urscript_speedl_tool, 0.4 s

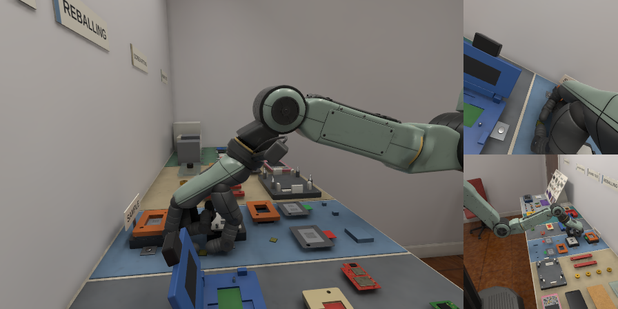R -50 236 356, 1 100 -9, -100 2 9, 0, tips 22 42 128, 25 70 130, 8 52 80, -14 51 71. Base. Camera 234, 0 20 98, 100 2 0

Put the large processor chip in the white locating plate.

speedl(in_tool([0.005, -0.002, -0.037, -0.03, 0.01, 0.35]), a=5)
rq_move(255)
set_thumb([0.000, 0.000, 0.000])
set_index([0.000, 0.000, 0.000])
set_middle([0.000, 0.000, 0.000])
set_ring([0.000, 0.000, 0.000])
set_base([0.000, 0.000, 0.000])
